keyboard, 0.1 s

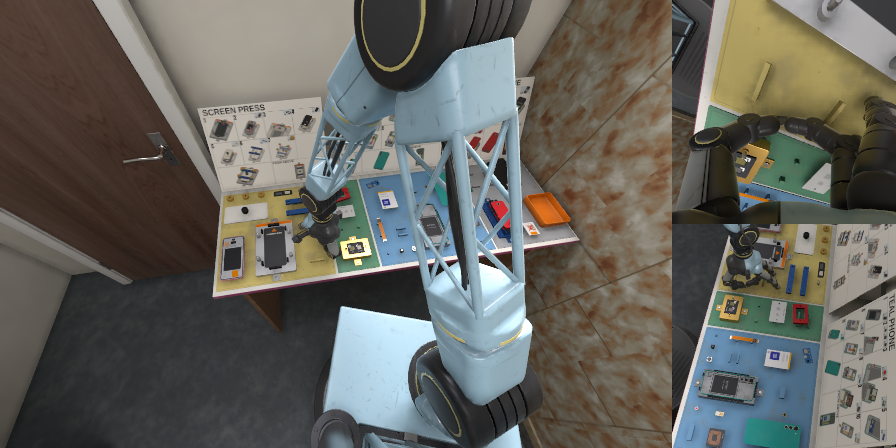R -38 801 422, 0 100 0, -54 0 84, 4, tips 0 -17 158, 30 108 169, 0 11 160, -30 108 169. Camera 816, 0 84 54, 100 0 0

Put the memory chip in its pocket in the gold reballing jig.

> a1 f2 x4
